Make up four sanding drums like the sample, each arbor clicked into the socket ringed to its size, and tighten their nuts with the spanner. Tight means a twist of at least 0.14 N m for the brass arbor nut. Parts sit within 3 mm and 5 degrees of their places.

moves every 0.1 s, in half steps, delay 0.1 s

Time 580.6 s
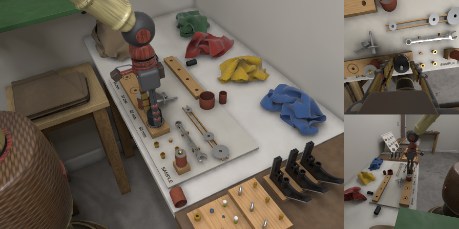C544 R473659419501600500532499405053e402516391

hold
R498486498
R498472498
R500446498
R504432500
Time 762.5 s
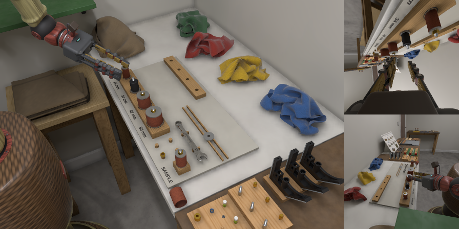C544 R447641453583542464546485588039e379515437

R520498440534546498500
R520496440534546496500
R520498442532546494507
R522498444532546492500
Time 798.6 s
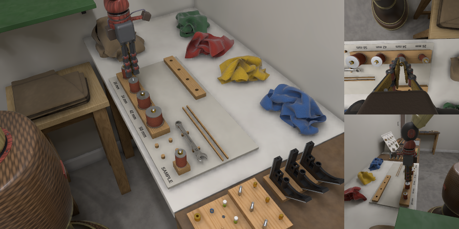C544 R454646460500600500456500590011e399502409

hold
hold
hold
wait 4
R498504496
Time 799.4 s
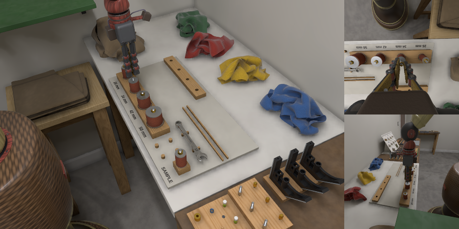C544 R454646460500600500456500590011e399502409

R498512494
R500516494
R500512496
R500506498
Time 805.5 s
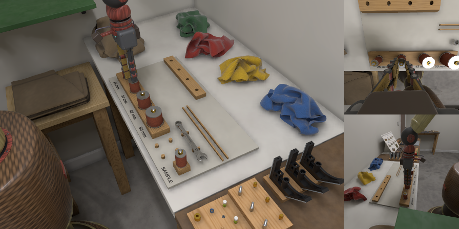C544 R454651459500600500563500422020e401504410

R498496498500388500500
R500496498500388500500
R500496496500388500500
R500496496500388500500
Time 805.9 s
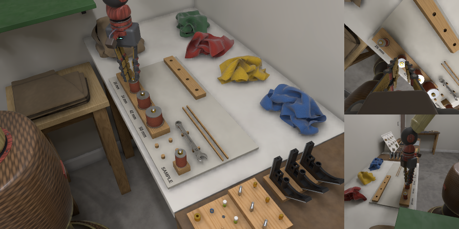C544 R454651459499600500600501493020e401504410

R498498498500388498500
R498498498500388498500
R498496498500388500500
R500496498500388500500
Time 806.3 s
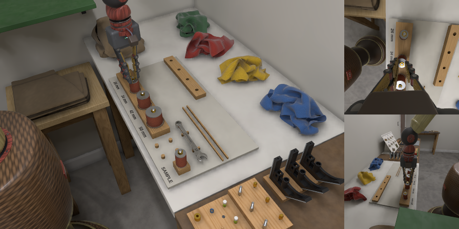C544 R454651459500600500579500561020e401505410

R500496496500390500500
R498498496500404500500
R498496498500424498489
R498496498500456498500
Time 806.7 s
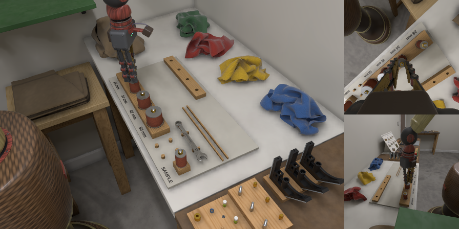C544 R454651459500600500511500599020e401505411

R498496498500484500500
hold
hold
hold
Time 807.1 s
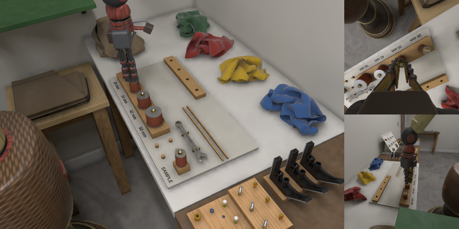C544 R454651460500600499504501600013e401505411

hold
hold
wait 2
R500498496502546500500
R500498496502592500500
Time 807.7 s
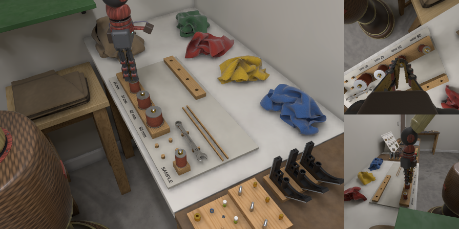C544 R454651460500600500504500600013e401505411

R500498496500610500500
R500498496500612500500
R500498496500614502500
R500498494500614502500
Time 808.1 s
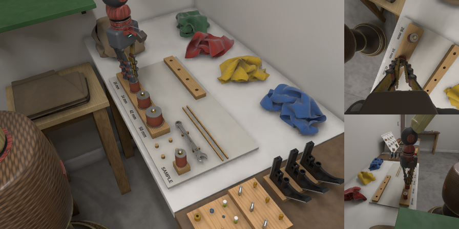C544 R454651460500600500570500572013e401504410

R498498494500612500500
R498498494500612500500
R498498494500614502500
R498498494500614502500
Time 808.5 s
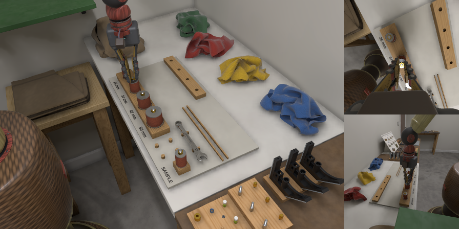C544 R455651460500600501599500487013e401504410

R498498494500612502500
R496498494500612502500
R496498494500614502500
R496498496500614502500
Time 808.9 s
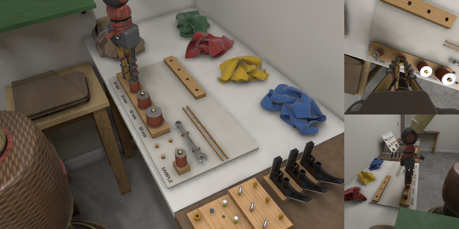C544 R455651460500600501566501424013e401504410

R496498496500614502500
R496498496500612502500
R496498496500612502500
R496498496500614502500
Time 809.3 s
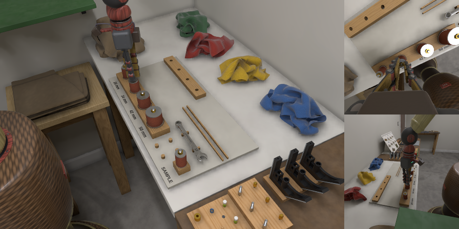C544 R455651459500600501478500402013e401504410

R496498496500614500500
R496498496500614500500
R496498498500612502500
R498498498502612502500
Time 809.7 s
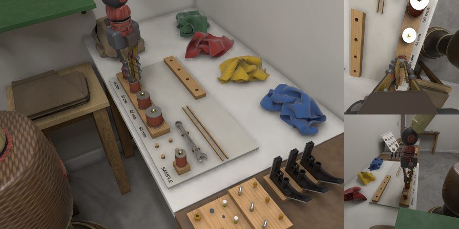C544 R455651459500600500413500450013e401504410

R498498498502614500500
R498498498500610500500
R498498498500596502500
R498498498500578502510
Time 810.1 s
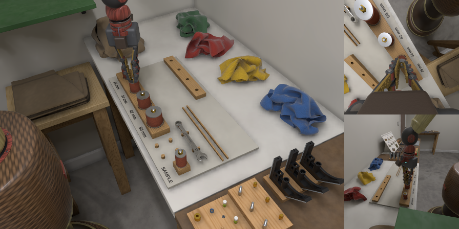C544 R454651459500600500402500520013e401504411

R498498498500546500508
hold
hold
hold
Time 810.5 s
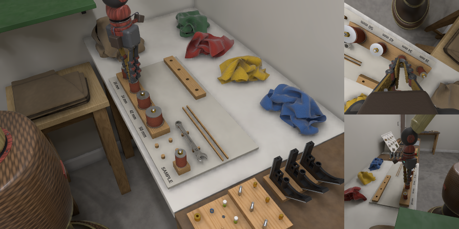C544 R454651459500600500416500554013e401505411

hold
R500496496
hold
hold
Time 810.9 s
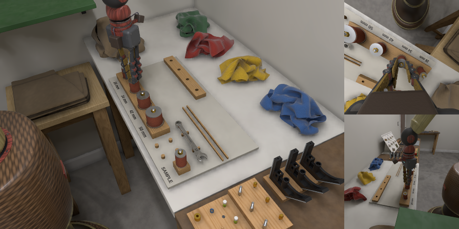C544 R454651459500600500415500553023e401505411

hold
hold
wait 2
R500496498502454500500
R500496498500408500500
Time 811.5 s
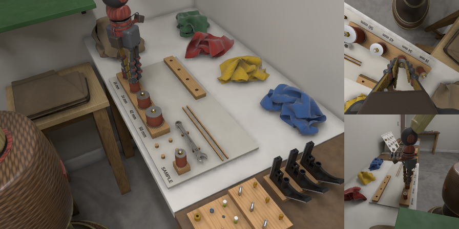C544 R454651459500600500415500553021e401505411

R498496496500390498500
R498496498500388498500
R498496498500388500500
R500496498500388500500
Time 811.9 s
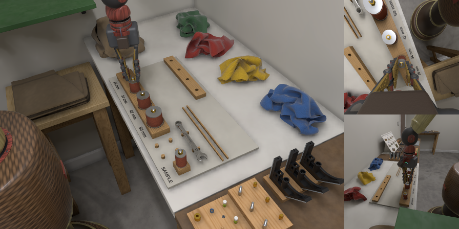C544 R454651459500600500401500483021e401504410

R500498498500388500500
R500498496500388500500
R498496496500388500500
R498496498500386500500
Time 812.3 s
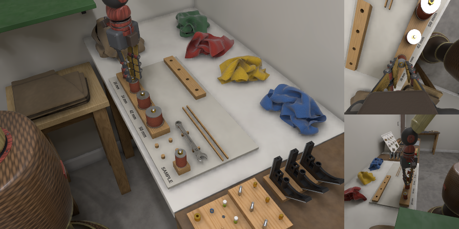C544 R454651459500600500455500411021e401505410

R498496498500386498500
R500498498500388498500
R500498496500388500500
R500496496500388500500
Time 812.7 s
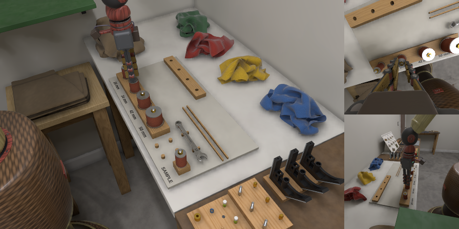C544 R454651459500600500526500403021e401505410

R500496498500388500500
R498496498500388498500
R498496498500388498500
R498496496500388500500
